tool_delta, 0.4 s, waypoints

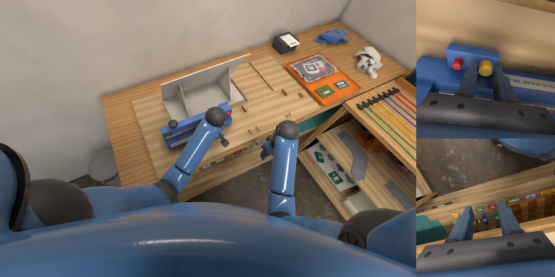R 279 755 309, 0 100 0, -94 0 -33, 45. L 4 726 404, -11 97 24, -91 0 -42, 31. Base. Camera 1592, 0 89 46, 100 0 0

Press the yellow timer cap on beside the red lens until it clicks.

R500500500500500500499 L495501482501499500500 B500500500
